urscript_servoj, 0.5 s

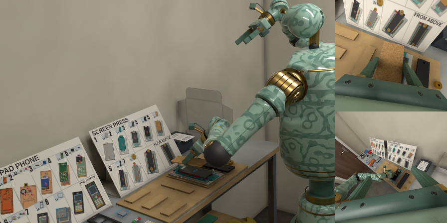R joints 105 39 -50 126 -116 92 24, 368 -36 1406, 47 68 -56, 74 -65 -17, 110. L joints 35 50 -60 122 38 -94 -77, 469 248 955, 67 12 -73, 18 -98 0, 67. Torso joints 418. Base. Camera -635 1601 1705, 64 -71 -29, -76 -64 -8
servoj([1.8274, 0.6744, -0.8802, 2.1989, -2.0321, 1.5997, 0.4241]) # right
rq_move(0) # right
servoj([0.6155, 0.8770, -1.0524, 2.1253, 0.6579, -1.6360, -1.3363]) # left
rq_move(99) # left
set_torso([0.418])
set_base([0.000, 0.000, 0.0000])

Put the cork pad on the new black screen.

servoj([0.5869, 0.8621, -1.1358, 2.0770, 0.5146, -1.4270, -1.4639]) # left
rq_move(113) # left
set_base([0.000, 0.000, -0.0001])
